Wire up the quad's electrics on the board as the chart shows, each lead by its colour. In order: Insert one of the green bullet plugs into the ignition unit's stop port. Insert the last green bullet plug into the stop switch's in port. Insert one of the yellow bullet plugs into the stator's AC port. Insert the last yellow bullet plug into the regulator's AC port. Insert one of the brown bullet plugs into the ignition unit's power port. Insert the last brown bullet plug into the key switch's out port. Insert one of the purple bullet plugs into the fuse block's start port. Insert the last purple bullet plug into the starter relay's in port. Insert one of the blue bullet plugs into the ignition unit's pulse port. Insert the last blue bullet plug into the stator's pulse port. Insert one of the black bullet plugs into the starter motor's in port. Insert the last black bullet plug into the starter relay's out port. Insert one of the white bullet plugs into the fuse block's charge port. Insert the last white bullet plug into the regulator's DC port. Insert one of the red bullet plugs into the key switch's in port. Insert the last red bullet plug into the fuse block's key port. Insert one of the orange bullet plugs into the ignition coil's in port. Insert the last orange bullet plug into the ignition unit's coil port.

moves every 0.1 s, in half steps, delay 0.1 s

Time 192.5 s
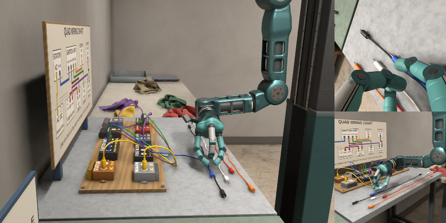C513 R537594485502571429498571571015t500515630i514508653m486508653e598550547

R500520494
R499514499t500500501
R490508501
R482502501t500499502
R477500500
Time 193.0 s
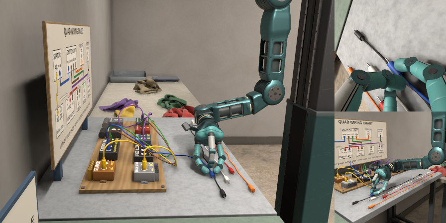C513 R536599481503570429498571570015t500515631i514508653m486508653e595550547

R476500498t500499502
R480500500t500500501
R486502500t500501498
R497502500t500501497m500500499
R504504499t500501497
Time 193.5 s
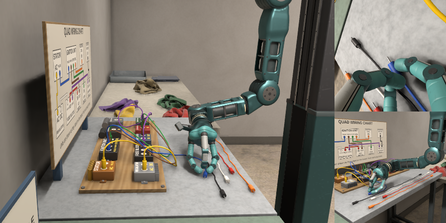C513 R531599481503571429498571570014t500514633i514508653m486508653e590550546

R506510500
R503512500m499501501
R501508501m498501502
R500504500m498501502
hold
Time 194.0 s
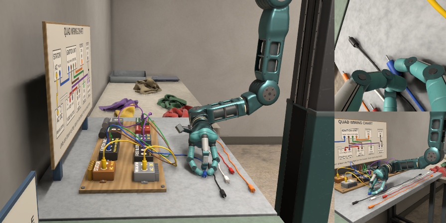C513 R531601481503570429498571570015t500515630i514508653m486508652e591550546

Rt500499501m499500502
Ri490494497m508495500
Ri481489487m518489488
Rt500500501i482490488m517490488
Rm516492489
Rt500500502i485492490m515492490
